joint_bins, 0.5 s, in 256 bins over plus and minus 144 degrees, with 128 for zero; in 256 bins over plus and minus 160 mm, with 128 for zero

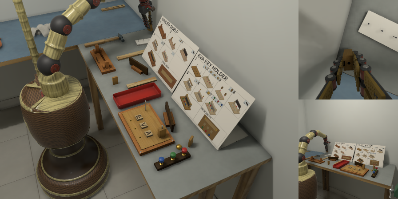R joints -23 34 23 47 0 60 -88, 792 318 88, 23 9 -97, -91 -34 -25, 21. Torso joints 99. Base. Camera 14 -1397 1073, 30 67 -68, 91 -41 0

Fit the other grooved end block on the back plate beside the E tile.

131 103 141 150 129 102 138 0 128 128 128 128
